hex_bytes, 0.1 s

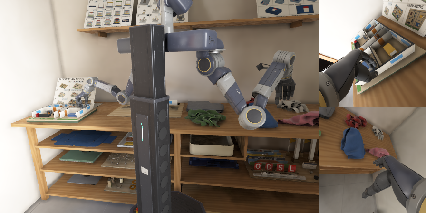R 599 253 987, 0 100 0, 65 0 76, 96, tips 15 -12 123, 21 106 124, 4 106 125, -13 107 122, -28 104 102. L -614 393 1516, -3 100 5, 98 4 -19, 14, tips 15 -33 124, 24 -61 125, 7 -61 126, -10 -41 64, -22 -40 57. Base. Camera 477, -1 26 97, 100 3 0

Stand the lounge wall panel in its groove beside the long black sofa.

8008008008008008000008008008008008008008008008008008008008008008008C287278A7EE80488CDB5800800800800800800800800800800800800800800800800800800
